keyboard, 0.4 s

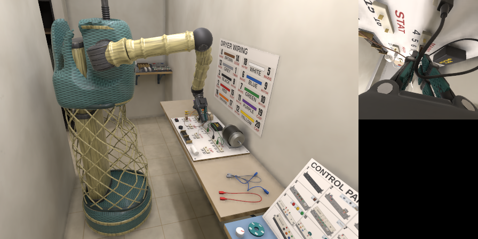R 190 660 1347, 20 64 -74, 97 -1 26, 11. Base. Camera 1589, 2 45 90, 100 -3 0

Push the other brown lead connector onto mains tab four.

> f1 x3
